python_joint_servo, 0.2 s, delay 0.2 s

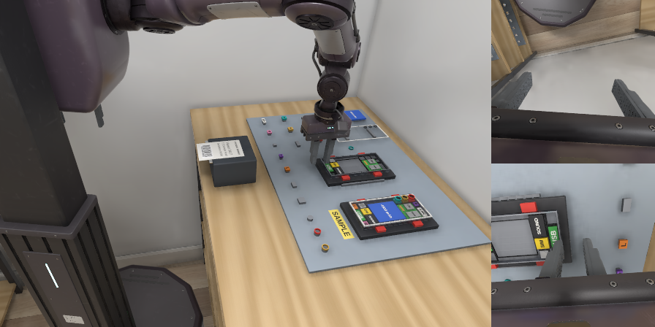R joints 66 121 -101 108 -56 2 60, 167 -578 57, 0 0 -100, -29 96 0, 26. L joints -28 -5 -12 133 -30 -109 37, 281 122 51, 0 0 -100, 0 100 0, 110. Torso joints 786. Base. Camera -590 -437 588, 80 6 -60, 9 -100 2
right.servo_j([1.159, 2.113, -1.765, 1.888, -0.985, 0.033, 1.039])
right.gripper.move(0.026)
left.servo_j([-0.490, -0.082, -0.204, 2.329, -0.531, -1.903, 0.649])
left.gripper.move(0.110)
torso.move(0.786)
base.move(0.000, 0.000, 0.000)

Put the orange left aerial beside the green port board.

right.servo_j([1.171, 2.156, -1.815, 2.103, -0.960, -0.090, 1.175])
left.servo_j([-0.488, -0.084, -0.206, 2.332, -0.530, -1.910, 0.650])
torso.move(0.784)
